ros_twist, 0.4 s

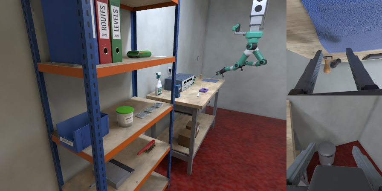R 219 -305 1073, 79 -38 -48, -43 -90 0, 80. L 470 -46 939, 77 -4 -64, 6 100 0, 51. Base. Camera 52 2845 1457, 50 -81 -30, -85 -53 0

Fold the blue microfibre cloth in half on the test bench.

right_twist: {linear: {x: 0.000, y: 0.000, z: 0.000}, angular: {x: 0.00, y: 0.00, z: 0.00}}
right_gripper: {position: 0.080}
left_twist: {linear: {x: 0.006, y: -0.003, z: -0.019}, angular: {x: 0.01, y: 0.03, z: 0.01}}
left_gripper: {position: 0.051}
cmd_vel: {linear: {x: 0.000, y: 0.000}, angular: {z: 0.000}}
